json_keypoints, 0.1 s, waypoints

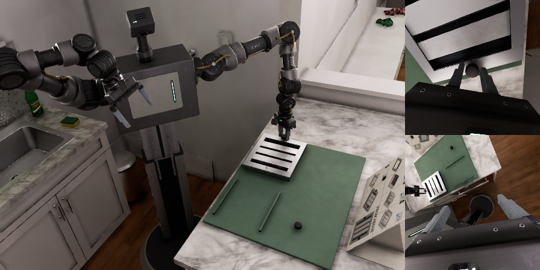R 311 -83 510, 22 38 -90, 53 -82 -22, 110. L 110 597 61, 0 0 -100, -97 -24 0, 37. Base. Camera 1426 -111 1184, -79 18 -59, 29 95 -10
{"right": {"points": [285.4, -128.0, 618.2, 277.0, -29.4, 524.3, 345.8, -136.1, 496.2]}, "left": {"points": [110.4, 597.9, 181.2, 82.5, 590.6, 61.3, 137.9, 604.1, 61.1]}, "base": [0.0, 0.0, 0.000]}

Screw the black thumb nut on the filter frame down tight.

{"right": {"points": [285.4, -128.6, 618.2, 277.0, -29.9, 524.3, 345.8, -136.6, 496.1]}, "left": {"points": [110.0, 596.7, 182.3, 88.7, 577.4, 62.3, 131.6, 616.5, 62.4]}, "base": [0.0, 0.0, 0.001]}
